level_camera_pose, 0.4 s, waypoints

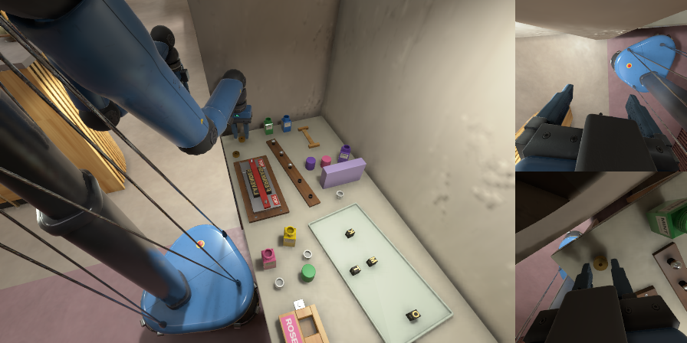R -99 592 721, 0 100 0, 99 0 -10, 35. L -325 486 829, 1 100 1, 1 1 -100, 94. Base. Camera 629, -4 75 66, 100 6 0
R475648430500600500599500490035 L419621457501600501501501400094 B500500500

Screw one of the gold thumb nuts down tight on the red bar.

R475652430500600500599500490035 L419622457
